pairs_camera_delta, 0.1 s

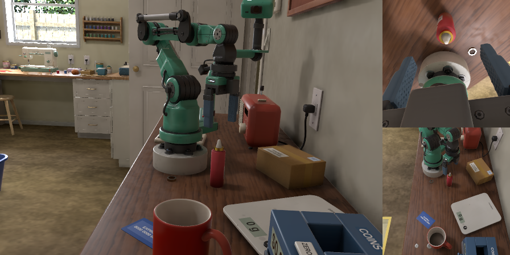R 65 -19 733, -4 97 24, -67 16 -73, 76. Camera 316, 4 -97 -24

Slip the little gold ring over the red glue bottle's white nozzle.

position x=+1 y=-19 z=-5
